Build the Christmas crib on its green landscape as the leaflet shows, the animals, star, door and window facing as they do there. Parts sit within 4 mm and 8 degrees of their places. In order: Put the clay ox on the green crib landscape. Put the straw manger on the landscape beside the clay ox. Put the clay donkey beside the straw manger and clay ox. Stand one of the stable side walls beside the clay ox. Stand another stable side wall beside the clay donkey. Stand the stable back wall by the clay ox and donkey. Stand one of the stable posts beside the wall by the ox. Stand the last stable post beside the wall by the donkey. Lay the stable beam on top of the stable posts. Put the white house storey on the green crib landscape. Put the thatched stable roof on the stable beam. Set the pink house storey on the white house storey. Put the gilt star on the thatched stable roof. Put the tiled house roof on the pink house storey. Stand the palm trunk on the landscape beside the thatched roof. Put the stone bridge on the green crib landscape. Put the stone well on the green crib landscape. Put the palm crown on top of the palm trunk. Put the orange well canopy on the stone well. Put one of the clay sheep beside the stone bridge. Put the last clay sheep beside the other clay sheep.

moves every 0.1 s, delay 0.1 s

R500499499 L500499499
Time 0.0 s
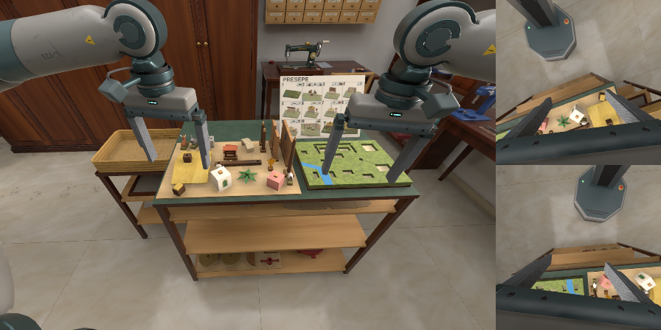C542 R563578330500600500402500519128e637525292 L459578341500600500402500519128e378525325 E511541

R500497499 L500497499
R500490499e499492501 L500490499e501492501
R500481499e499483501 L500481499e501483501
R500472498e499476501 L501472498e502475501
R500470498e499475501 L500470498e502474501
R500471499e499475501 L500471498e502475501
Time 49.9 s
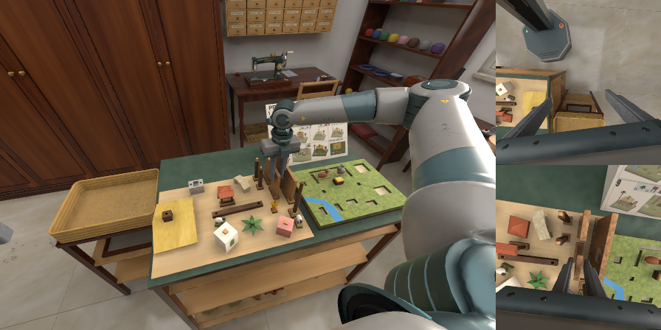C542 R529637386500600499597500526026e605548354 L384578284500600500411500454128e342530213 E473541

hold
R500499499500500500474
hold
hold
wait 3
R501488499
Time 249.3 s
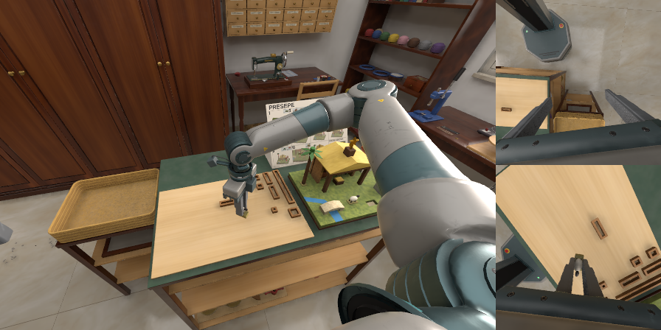C542 R500642352500600500550500587018e583551363 L384578284500600500411500454128e342530213 E473542

R545493505500523499500
R544493505500523500500
R544494505500524500500
R544494505500524500500
R544495506500524500500
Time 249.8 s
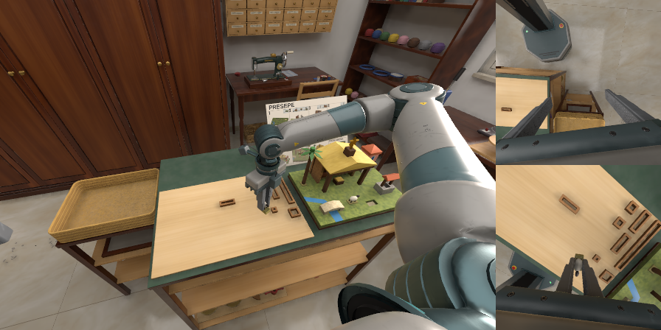C542 R519639355500600500577500564018e603552355 L384578284500600500411500454128e342530213 E473541

R544496506500523499500
R544497505500523499500
R543497505500524500500
R543497505500524500500
R544498505500524500500
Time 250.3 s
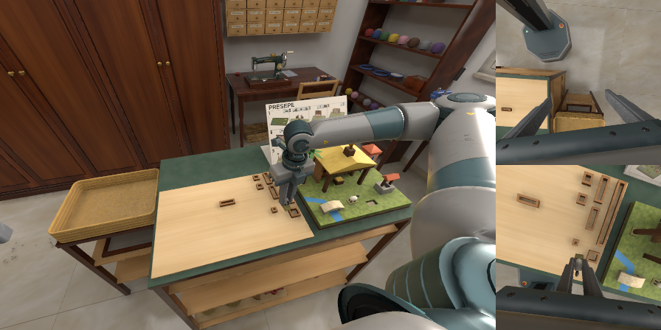C542 R537638358500600500595500532018e622553343 L384578284500600500411500454128e342530213 E473541

R544498505500523499500
R544499505500523499500
R543499505500524500500
R543499505500524500500
R544499505500524500500
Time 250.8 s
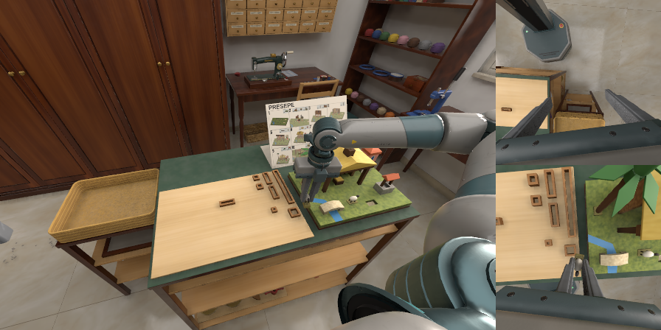C542 R556637360499600499600501496018e636555328 L384578284500600500411500454128e342530213 E473541

R544499505500523499500
R544499506500524499500
R543499505500524499500
R543499505500524500500e518505470
R543499505500523500500e515507471
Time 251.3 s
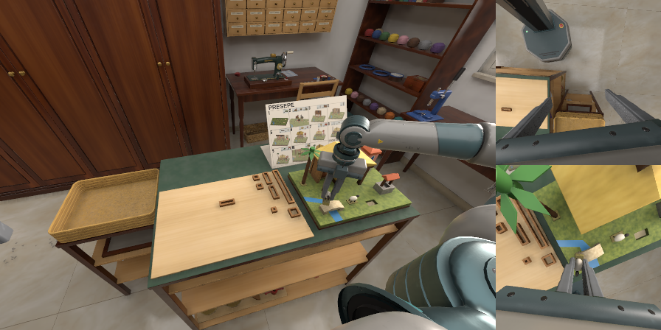C542 R575637363500600499592500461018e646556314 L384578284500600500411500454128e342530214 E473541

R544499505501523500500e514507472
R544498505500523499500e512506473
R544499505500524499500e511505476
R543499505500524499500e509504479
R543499505500524499500e508505480
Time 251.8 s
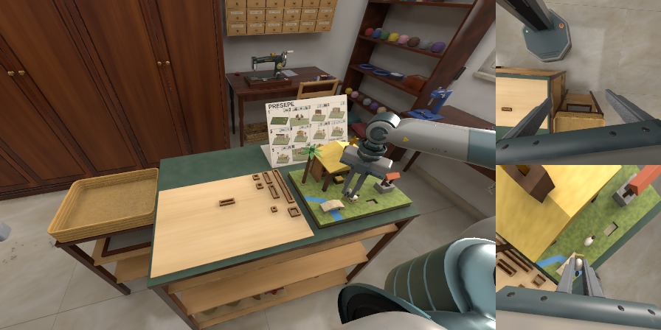C542 R594637366499600499572500431018e651558302 L384577284500600500411500454128e342530214 E473541

R543499505501523500500
R543499505501523500500
R543500505501524500500
R542509505500523499500
R539519505500522499500
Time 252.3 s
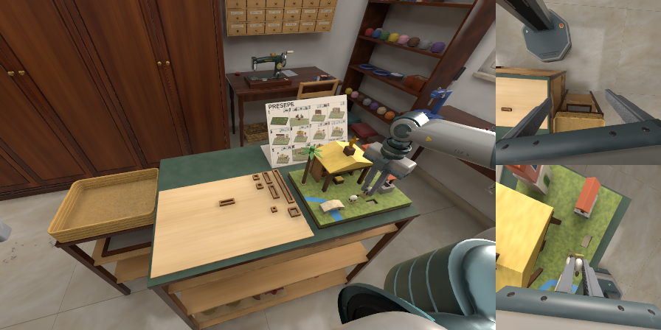C542 R613637369499600500543501410018e654559294 L384577284500600500411500454128e342530214 E473541

R529527503500516499500
R518528501501510499500
R508519500e499503502
R503509499
hold
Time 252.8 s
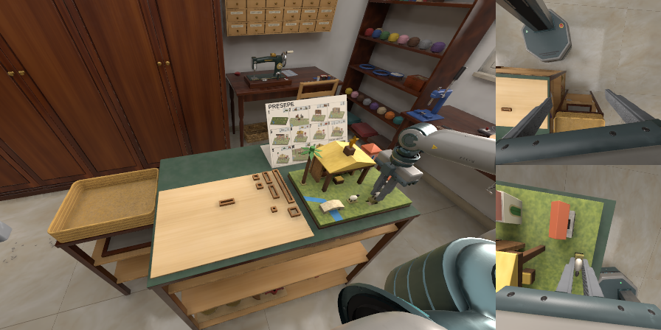C542 R623647370500600500526500403018e655560293 L384577284500600500411500454128e341530214 E473541

hold
hold
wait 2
R498498499
R497498499
hold
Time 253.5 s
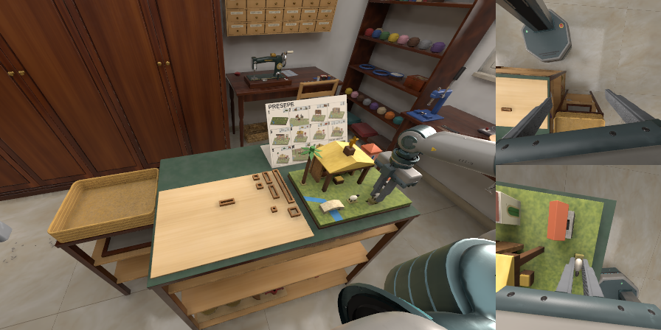C542 R623648370500600500526500403018e655560293 L384577284500600500411500454128e342530214 E473541

R499498499
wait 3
R499500499500499500500
R499501499500498500500
R499502499
R500502499
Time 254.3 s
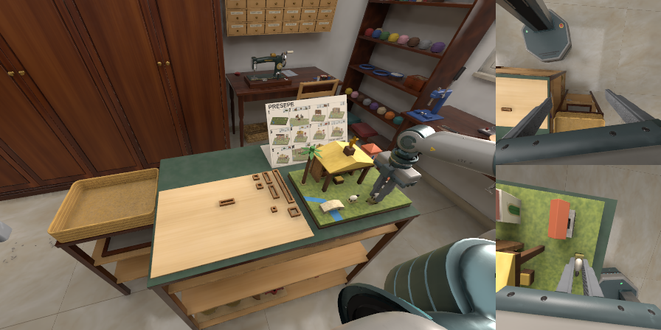C542 R623648370500600500527500404018e654560294 L384577284500600500411500454128e342530214 E473541

R500503499
R500504499
R500505499
R500505499
R500506498
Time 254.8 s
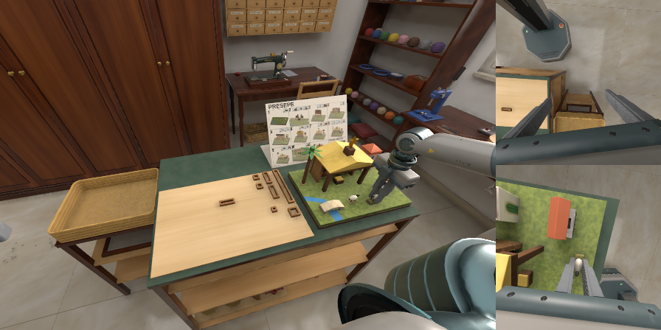C542 R623650370500600500527500404018e654560294 L384577284500600500411500454128e342530214 E473541

R500505498
hold
hold
hold
hold
R500499499500500500510
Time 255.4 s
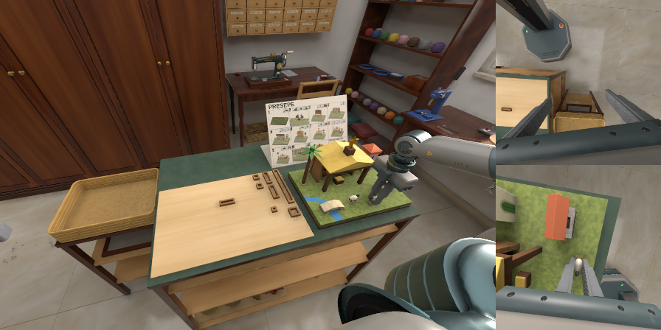C542 R623652370500600501527501404018e654560295 L384577284500600500411500454128e342530214 E473541

R500499499500500500509
hold
hold
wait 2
R499486499
R499472498
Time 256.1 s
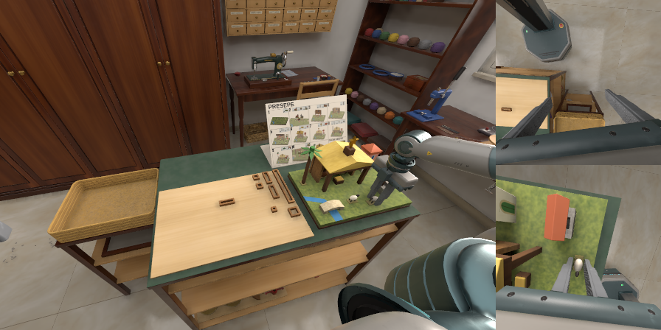C542 R623652370500600500527500404027e654560295 L384577284500600500411500454128e342530214 E473541

R501455498
R504443496500500500540e503504489
R511437494499500500540
R518437491499500500540
R530443485499500500514
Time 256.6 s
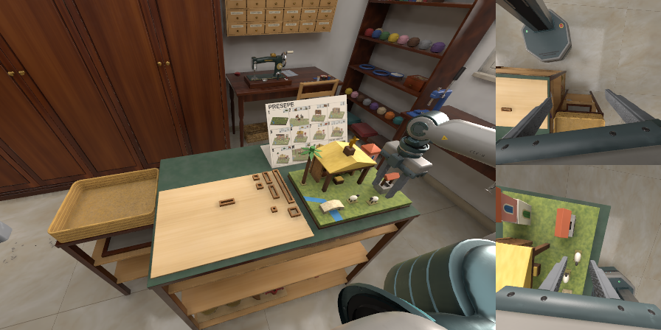C542 R625631369499600500527501404067e656561289 L384577284500600500411500454128e342530214 E473541

R539450481
R549462476
R553473475500500499500
R548485477e505494473
R538492482e504490479
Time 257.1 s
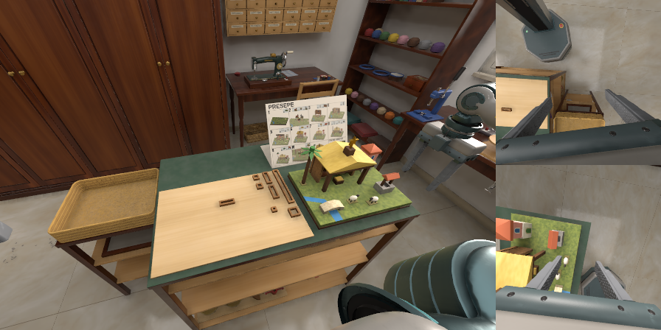C542 R643613361499600500527501404080e658560277 L384577284500600500411500454128e341530214 E473541

R522496488
R510497494
hold
hold
hold
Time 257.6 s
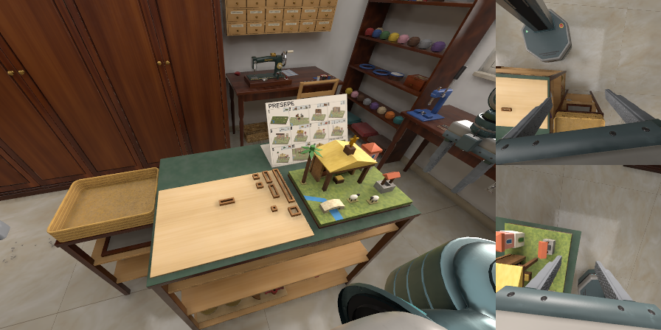C542 R651611358500600500528500404080e659557274 L384576285500600500411500454128e342530214 E473541

hold
hold
hold
hold
hold
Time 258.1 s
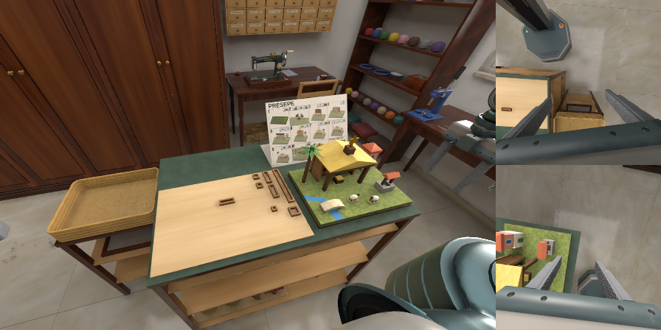C542 R651611358500600500527500404080e659557274 L384576285500600500411500454128e342530214 E473541

hold
hold
hold
hold
hold
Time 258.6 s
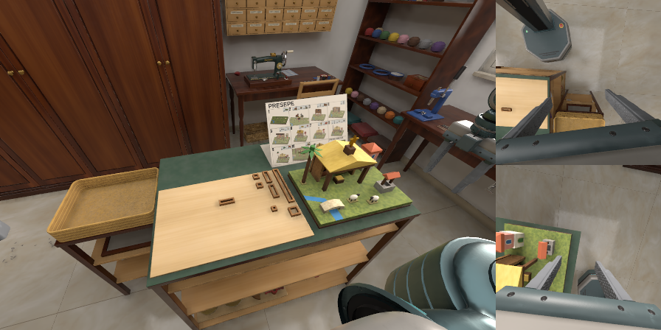C542 R651611358500600500528500404080e659557274 L384576285500600500411500454128e342530214 E473541

done
